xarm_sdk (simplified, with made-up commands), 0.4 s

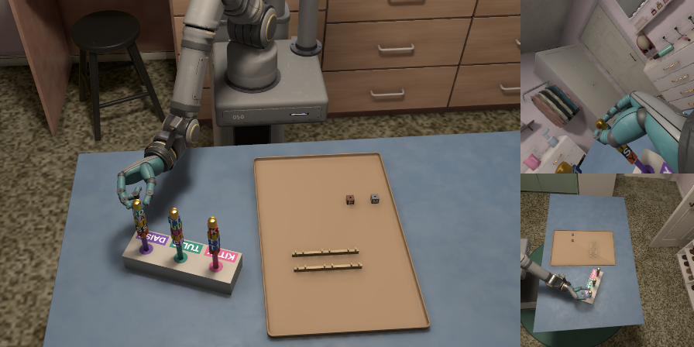R 606 -246 1013, 99 16 -3, 16 -99 0, 8, tips 13 26 104, 13 56 105, 6 37 62. Base. Camera 1371 -81 1852, -70 5 -71, 8 100 0
arm.set_servo_cartesian([605.5, -245.9, 1013.0, -175.1, -88.3, 4.3])
arm.set_gripper_position(88)
arm.move_thumb(13.0, 25.7, 104.4)
arm.move_index(12.6, 56.2, 105.5)
arm.move_middle(5.7, 37.1, 62.0)
base.move(0.0, 0.0, 0.0)

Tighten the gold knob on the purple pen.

arm.set_servo_cartesian([607.2, -246.9, 1013.3, -174.7, -88.3, 3.9])
arm.set_gripper_position(0)
arm.move_thumb(13.6, 35.4, 102.6)
arm.move_index(13.6, 49.2, 103.5)
arm.move_middle(5.6, 37.0, 61.4)
